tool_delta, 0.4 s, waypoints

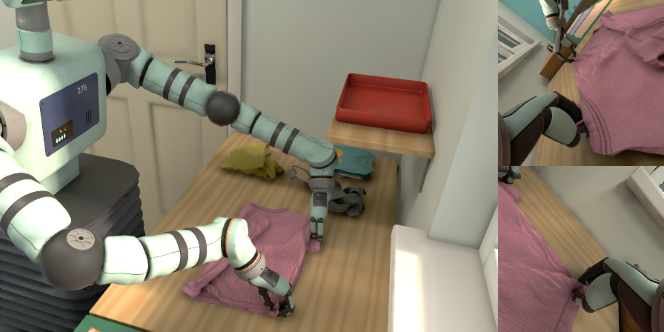R 70 711 598, 0 100 0, 95 0 -30, 1, tips 14 36 101, 17 48 103, 4 51 103. L 194 711 838, 10 99 -2, 13 1 99, 4, tips 13 -34 101, 17 -49 103, 4 -52 103. Base. Camera 723, 1 52 86, 100 -2 0

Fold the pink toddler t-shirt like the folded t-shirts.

R500497500500500500499t501512495i500490497m500495499 L500501500500500500496t502486494i500510497m500505499 B500500500
